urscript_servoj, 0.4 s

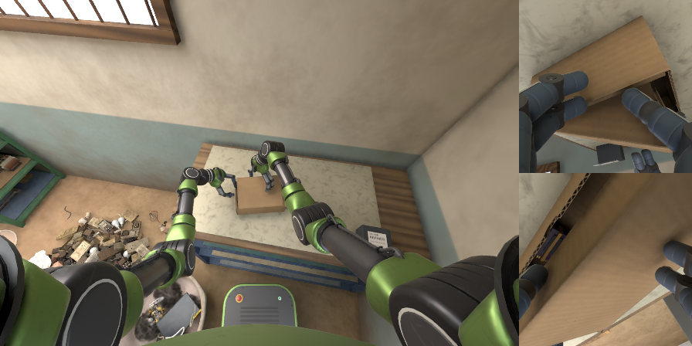R joints -17 32 54 25 -68 146, 606 -4 978, -28 -2 -96, -62 -76 20, 91, tips 0 -57 145, 12 54 146, -12 49 147. L joints 8 15 65 62 -62 130, 588 132 950, -7 -55 -83, 86 -46 23, 28, tips 0 22 145, 12 -22 147, -12 -22 146. Torso joints 826. Base. Head 0 56. Camera 103 0 1820, 56 0 -83, 0 -100 0
servoj([-0.2996, 0.5551, 0.9426, 0.4389, -1.1799, 2.5454]) # right
rq_move(70) # right
set_thumb([0.000, -0.057, 0.145]) # right
set_index([0.012, 0.054, 0.146]) # right
set_middle([-0.012, 0.049, 0.147]) # right
servoj([0.1418, 0.2694, 1.1296, 1.0774, -1.0824, 2.2651]) # left
rq_move(199) # left
set_thumb([0.000, 0.022, 0.145]) # left
set_index([0.012, -0.022, 0.147]) # left
set_middle([-0.012, -0.022, 0.146]) # left
set_torso([0.826])
set_base([0.000, 0.000, 0.0000])
set_head([-0.0004, 0.9787])

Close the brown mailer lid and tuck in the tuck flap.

servoj([-0.3029, 0.5174, 0.9798, 0.4434, -1.0427, 2.4624]) # right
rq_move(82) # right
set_thumb([0.000, -0.053, 0.145]) # right
set_index([0.012, 0.049, 0.147]) # right
set_middle([-0.012, 0.050, 0.147]) # right
servoj([0.1385, 0.2769, 1.1088, 1.0661, -1.0738, 2.2700]) # left
rq_move(188) # left
set_thumb([0.000, 0.027, 0.146]) # left
set_index([0.012, -0.023, 0.147]) # left
set_middle([-0.012, -0.023, 0.147]) # left
set_base([0.000, 0.000, -0.0003])
set_head([0.0021, 0.9782])
